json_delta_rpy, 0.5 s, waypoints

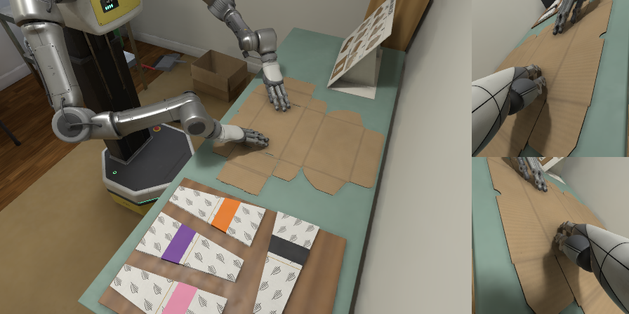R 651 -163 778, 6 5 -100, 71 70 8, 38, tips 31 107 98, 29 155 105, 4 168 107, -19 157 105. L 654 159 779, 6 -5 -100, -70 71 -7, 39, tips 31 -107 99, 29 -155 105, 4 -168 108, -19 -157 105. Base. Camera 947 -753 1525, -28 58 -76, 90 44 0

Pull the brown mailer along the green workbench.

{"right": {"position": {"x": -49.6, "y": 0.3, "z": -3.7}, "rotation": {"roll": -1.1, "pitch": 1.2, "yaw": 0.0}, "grip": 0.39, "thumb": {"thumb_x": -0.9, "thumb_y": -4.2, "thumb_z": 5.0}, "index": {"index_x": 0.0, "index_y": -0.2, "index_z": 0.2}, "middle": {"middle_x": 1.3, "middle_y": -4.3, "middle_z": 5.1}, "ring": {"ring_x": -0.1, "ring_y": -0.8, "ring_z": 0.6}}, "left": {"position": {"x": -49.4, "y": 0.5, "z": -3.0}, "rotation": {"roll": 0.8, "pitch": 0.9, "yaw": -0.1}, "grip": 0.39, "thumb": {"thumb_x": -1.1, "thumb_y": 4.1, "thumb_z": 5.3}, "index": {"index_x": 0.0, "index_y": -0.1, "index_z": -0.1}, "middle": {"middle_x": 1.5, "middle_y": 4.3, "middle_z": 4.7}, "ring": {"ring_x": -0.1, "ring_y": 1.5, "ring_z": 0.9}}, "base": {"forward": 0.1, "left": 0.0, "turn_left": 0.0}}
